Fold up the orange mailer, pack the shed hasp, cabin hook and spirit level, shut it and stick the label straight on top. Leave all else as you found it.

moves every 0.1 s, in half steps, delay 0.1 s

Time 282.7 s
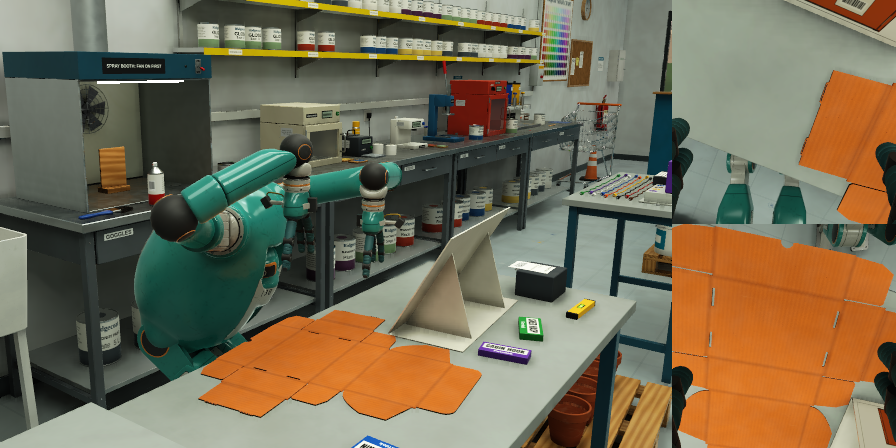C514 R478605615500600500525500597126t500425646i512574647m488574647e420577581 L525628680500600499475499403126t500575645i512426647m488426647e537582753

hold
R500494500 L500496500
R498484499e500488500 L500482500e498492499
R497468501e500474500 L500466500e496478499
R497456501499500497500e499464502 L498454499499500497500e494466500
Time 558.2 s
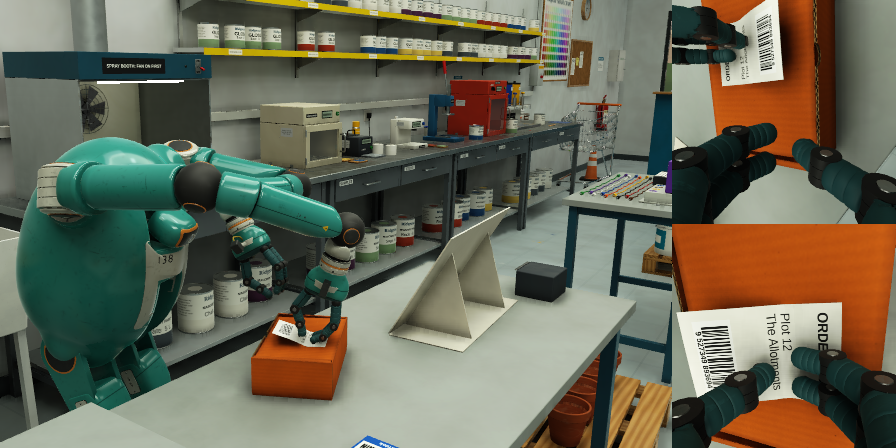C514 R487637581468595504594533489011t500485645i512513646m488513646e438558561 L467621611544587479416548523010t500514646i512487646m488487646e474579689

Rm500538505 L521488594513516517500
Ri500537505 L521488594513516517500
L518488584513514515500
L514492550509508510500
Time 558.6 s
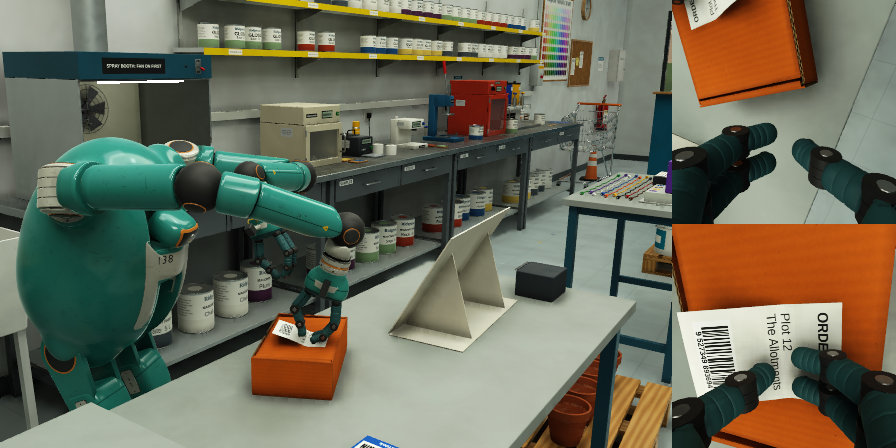C514 R487637581468595504594533489011t500485645i512513646m488513646e438558561 L470618634530594484415534540010t500514646i512487646m488487646e476574716

L508500514
hold
hold
Rm500538505
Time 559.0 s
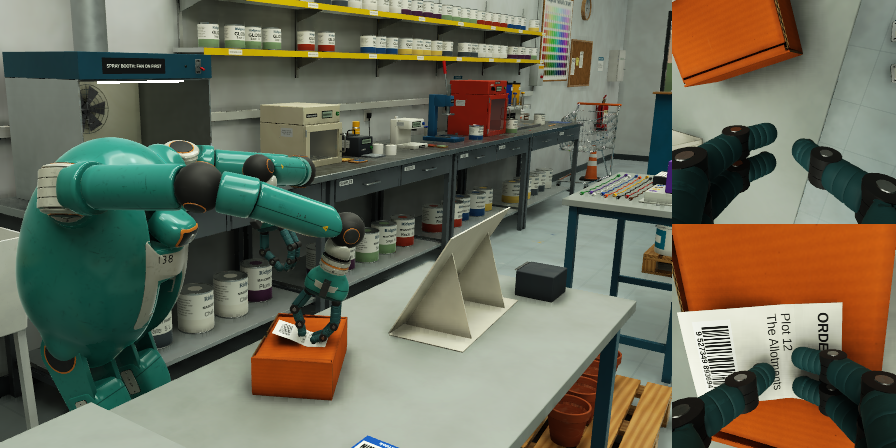C514 R487637581468595504594533489011t500485645i512513646m488513646e438558561 L470617639527595486415530543010t500514646i512487646m488487646e476574718

hold
L510504497
L512506497
Ri500537505m500539505
L508504498
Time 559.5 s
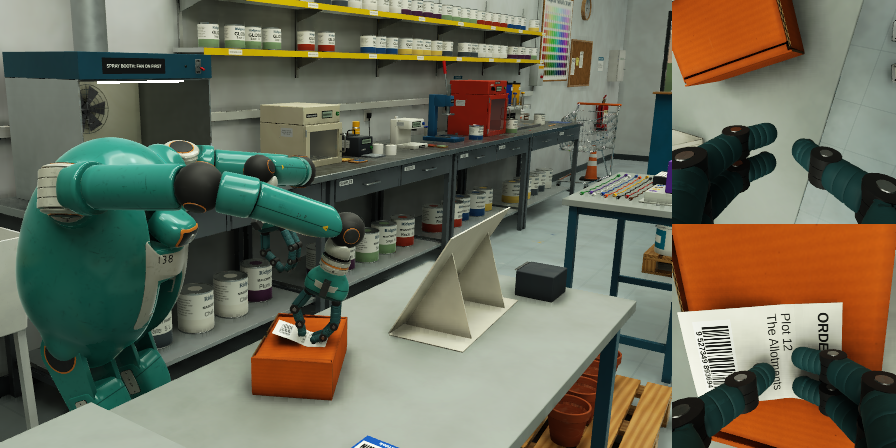C514 R487637581468595504594533489011t500485645i512514646m488513646e438558561 L471617639527595486415530543010t500514646i512487646m488487646e476574718

hold
hold
R499520498
R493506498
R497496497m500536503
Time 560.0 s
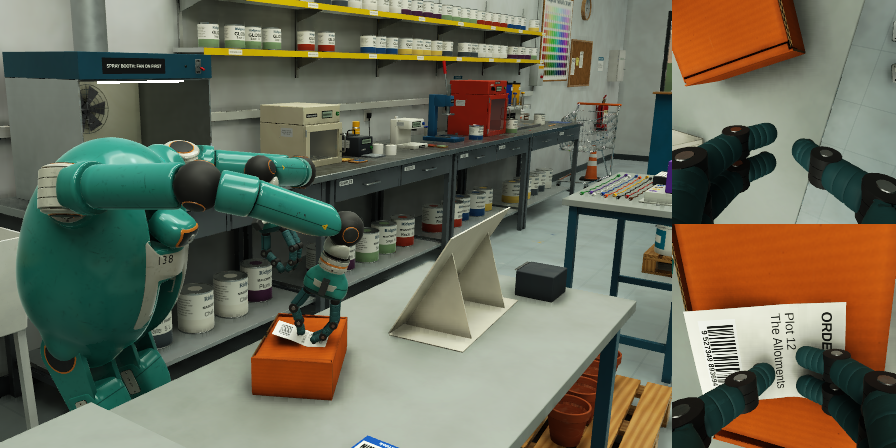C514 R486636581468595504594533489017t500485645i512520648m488519648e438557560 L471617639527595486415530543010t500514646i512487646m488487646e476574718

R501496498499500498500i500526502m500528501
R498498499499500488500i500515500m500518500
R492500500498500478500i500508500m500509500
R490498501497500474500i500493500m500498501e469454463
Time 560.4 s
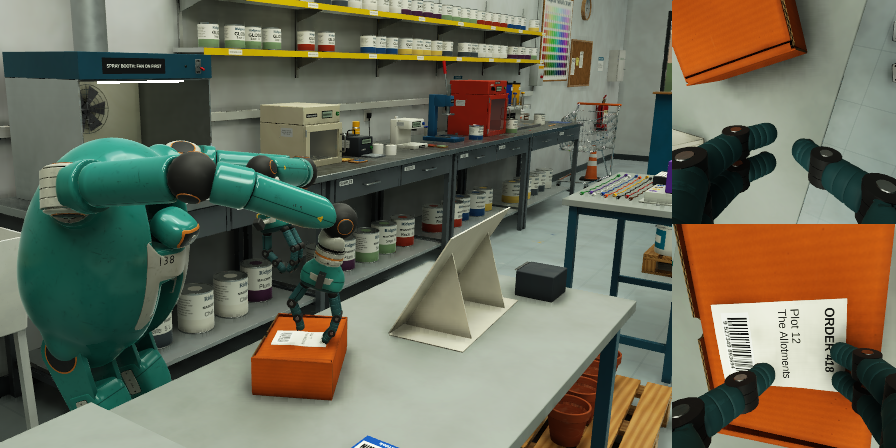C514 R486634581475597503596525489042t500485645i512544651m488546651e435552556 L472617638527595486415530543010t500514646i512487646m488487646e476574718

R488496503496500472500i500476497m500476498
R487500504497500474500i500473496m500471496
R486506502498500478500i500479496m500475496
R484514503499500484500m500486497
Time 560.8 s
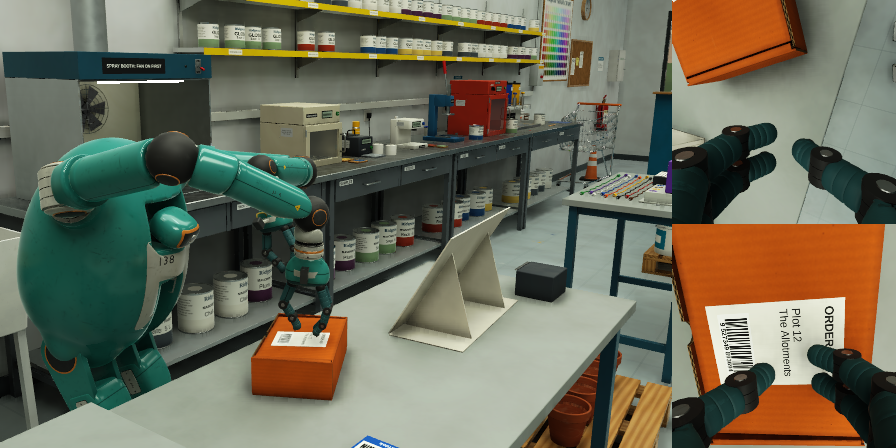C514 R484633581495600500599505488020t500485645i512521649m488523649e428542548 L472617638527595486415530543010t500514646i512487646m488487646e476574718

R482518503499502490500
R488514503500500494500i500498499
hold
hold
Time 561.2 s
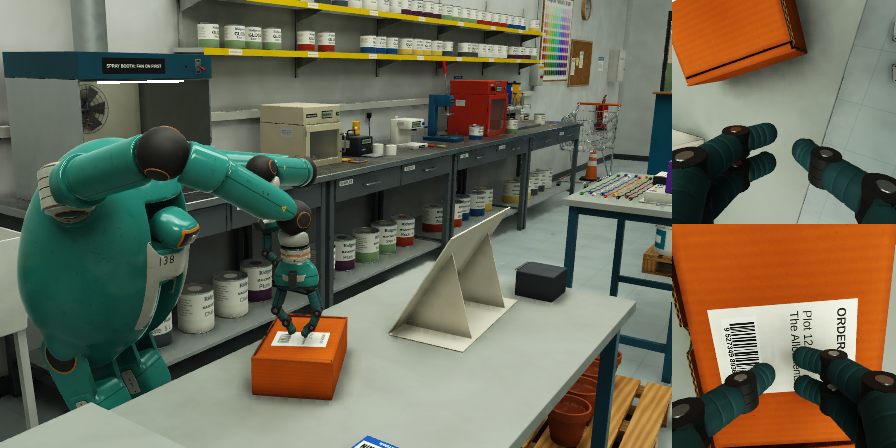C514 R481635582503600500599497488012t500485645i512514647m488514647e425540545 L472617638527595486415530543010t500514646i512487646m488487646e476574718

hold
hold
R498506501
hold
hold
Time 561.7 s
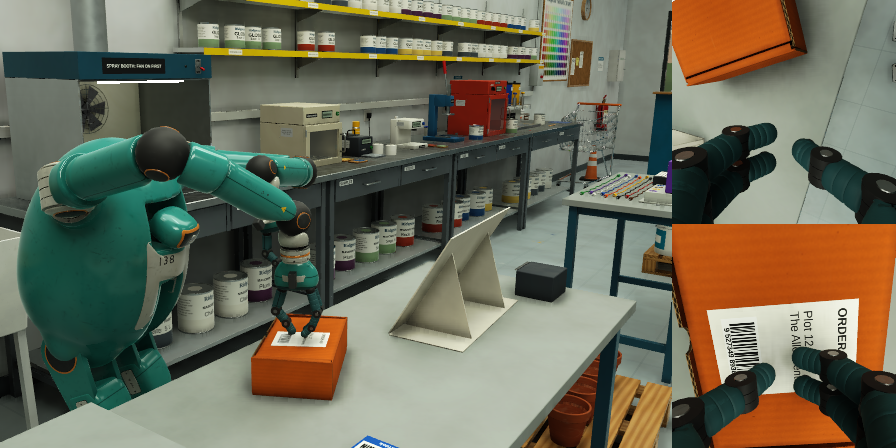C514 R481636582503600500599497488012t500485645i512514646m488514647e425540545 L472617638527595486415530543010t500514646i512487646m488487646e476574718

hold
R504510501
R509518502499502502500
R507522502
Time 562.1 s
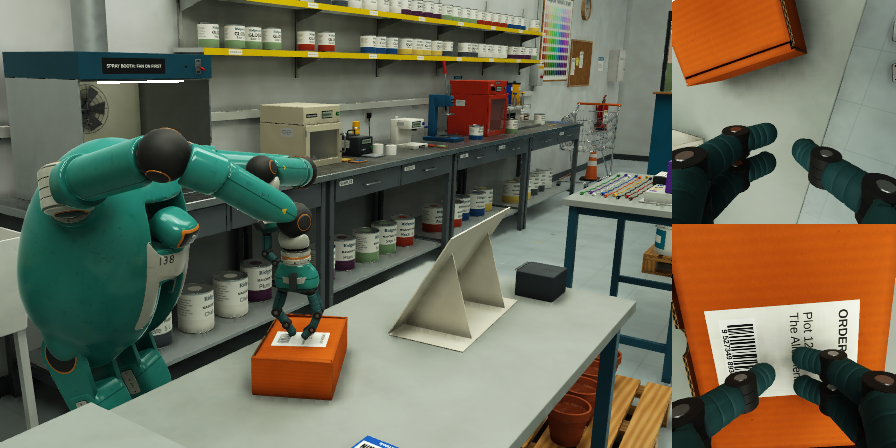C514 R481637582503600500599497488012t500485645i512514646m488514647e425540545 L472617638527595486415530543010t500514646i512487646m488487646e476574718

R501524502
R498518501
R498516499
R498506499t500500501e501498502
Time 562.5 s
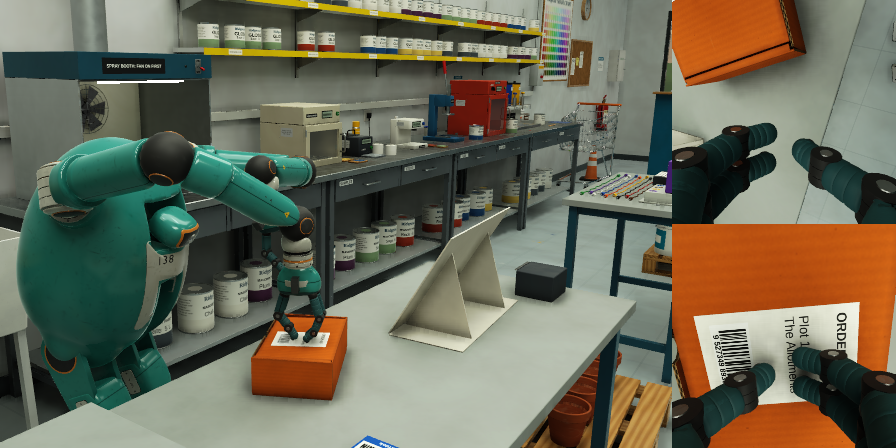C514 R482638582503600499599497488011t500485645i512514646m488514646e427542546 L471617638527595486415530543010t500514646i512487646m488487646e476574718

R498496499e496490501
R498484501t500503499i500497499m500497499
R498476501t500507497i500494498m500494498
R494480500t500499500i500501500m500501500
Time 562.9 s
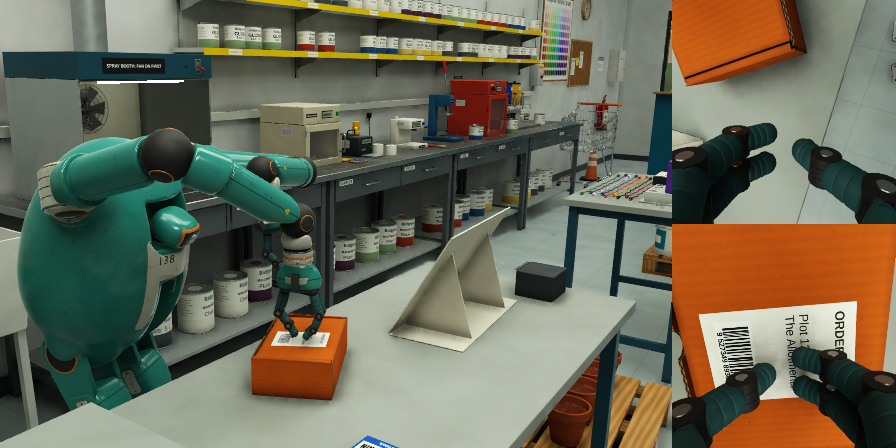C514 R482636582502600499599498488009t500487645i512513646m488512646e426541546 L472617638526595486415530543010t500514646i512487646m488487646e476574718

R490488501
R478494504
R468500505
R472508504
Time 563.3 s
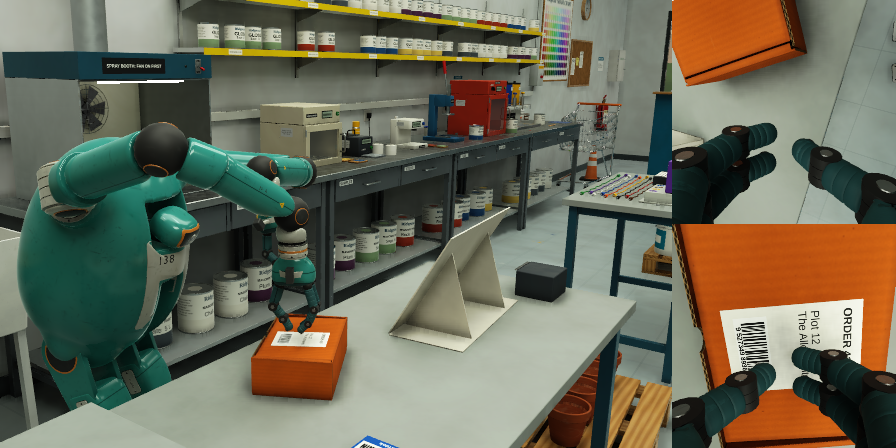C514 R478634583502600499599498488011t500485645i512514646m488514646e424538545 L472617638526595486415530543010t500514646i512487646m488487646e475574718

R484514501
R492522500
R498526501
R500526500
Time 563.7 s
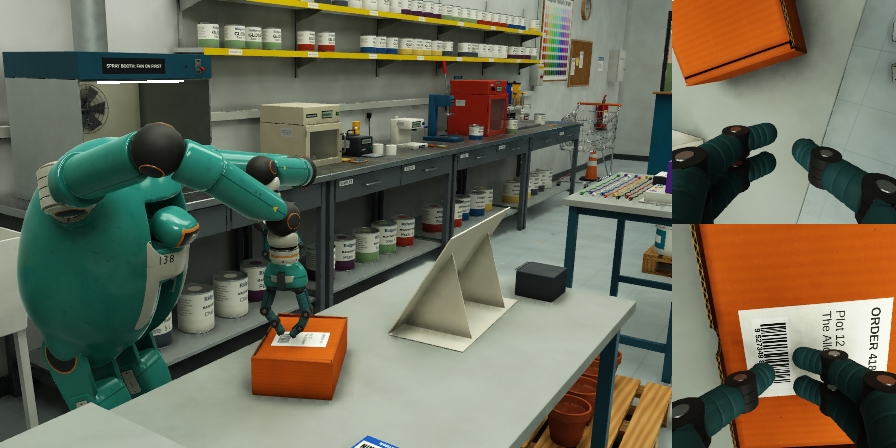C514 R475637583502600499599498488012t500485645i512514646m488514646e423538544 L472617638526595486415530543010t500514646i512487646m488487646e475574718

R500520500e505506503
R500516500e506504505
Re505506503 L502502499
Rt500500501i500500501
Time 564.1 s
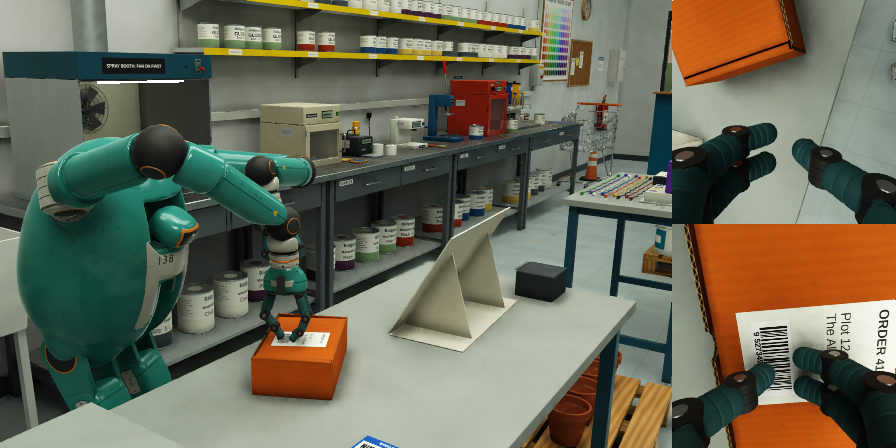C514 R475639583502600499599498488012t500485645i512514646m488514646e424539544 L471617638526595486415530543010t500514646i512487646m488487646e475574718

Rm500500501
hold
Ri500500501
R500512500t500500501
R500492500
R499468498m500501501
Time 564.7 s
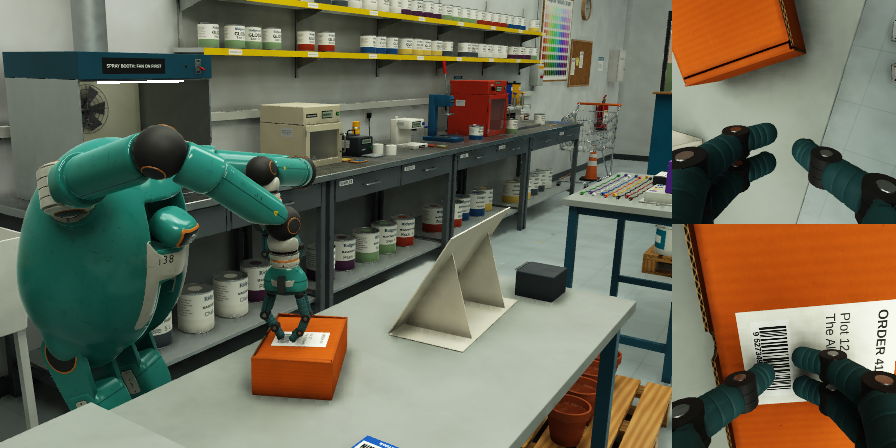C514 R475638583502600499599498488012t500485645i512514647m488514647e424539544 L472618638526595486415530543010t500514646i512487646m488487646e475574718

R500444492499498498500
R494438479499494498500
R487450448501486498500m500499499e455474465
R482464418501478496500
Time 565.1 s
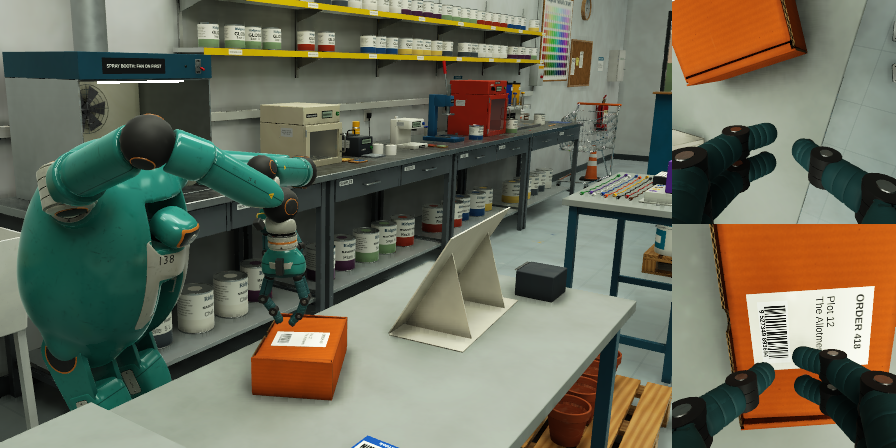C514 R474627579503600499600497491012t500485646i512514647m488515647e420534542 L472617639527595486415530543010t500514646i512487646m488487646e476574718

R481470404500474494500
R482470401500472492500
R479472400500472492500e425502451
R480472402500472494500e428502458
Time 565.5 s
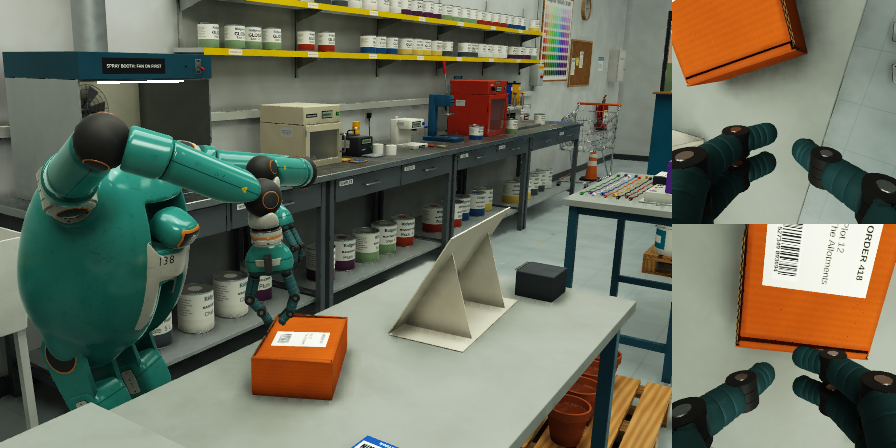C514 R470620558508600501599492511012t500485646i512514647m488513646e404533529 L472617638526595486415530543010t500514646i512487646m488487646e476574718

R480472402500472494500e431506464
R480480408500474494500
R490482443499484496500
hold
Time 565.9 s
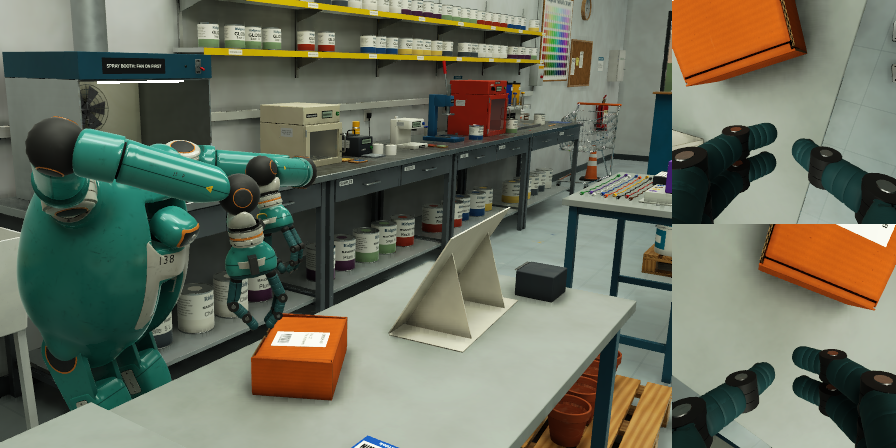C514 R466614538513599504595486530012t500485646i512514647m488513646e389534521 L472617638526595486415530543010t500514646i512487646m488487646e475574718

hold
hold
hold
hold
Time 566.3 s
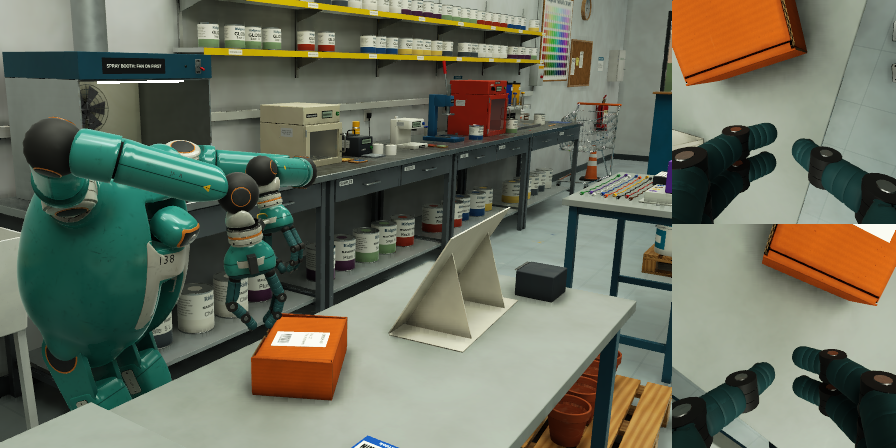C514 R466614538513599504594487531012t500485646i512514647m488513646e388535520 L472617638526595486415530543010t500514646i512487646m488487646e475574718

R500500500
R500498500
hold
hold
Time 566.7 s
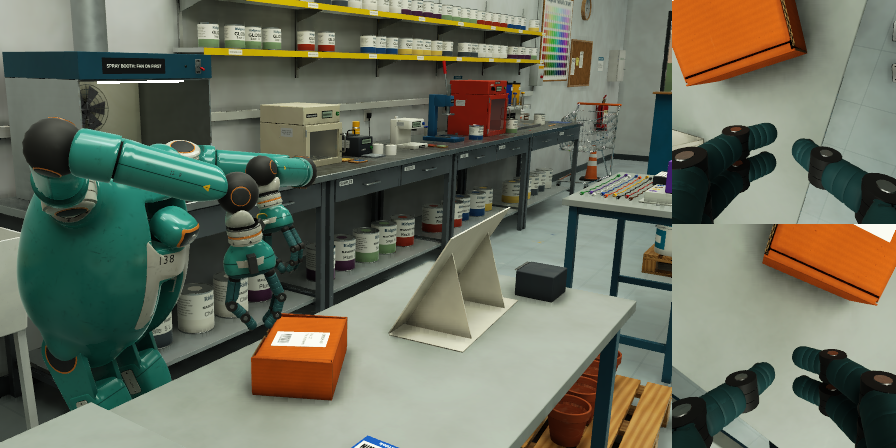C514 R466614538513599504594487531012t500485646i512514647m488513646e388534520 L472617638526595486415530543010t500514646i512487646m488487646e475574718

hold
hold
hold
hold
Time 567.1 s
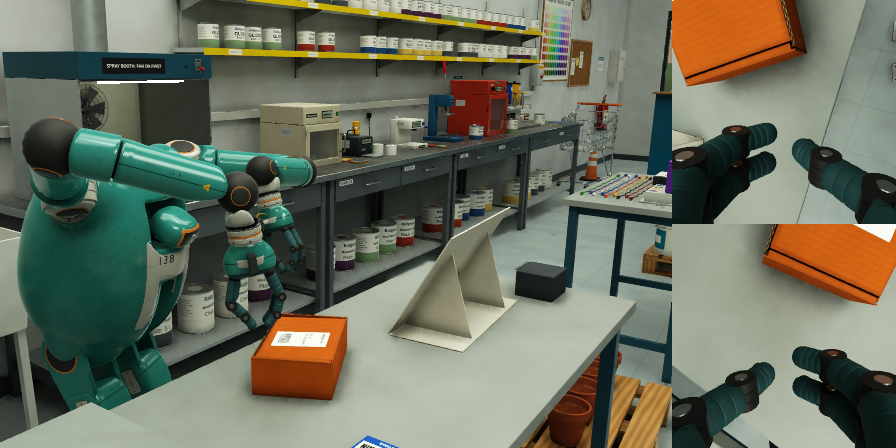C514 R466614538513599504594487531012t500485646i512514647m488513646e388534520 L472617638526595486415530543010t500514646i512487646m488487646e475574718

hold
hold
hold
hold
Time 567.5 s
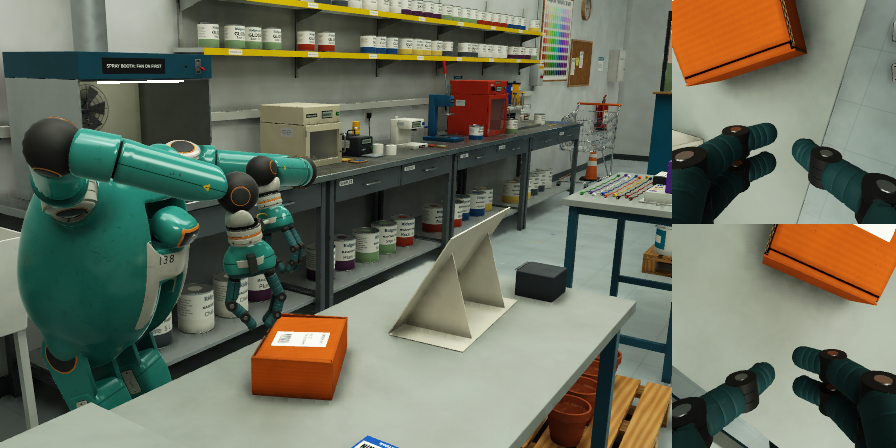C514 R466614538513599504594487531012t500485646i512514647m488513646e388534520 L472617638526595486415530543010t500514646i512487646m488487646e475574718

done
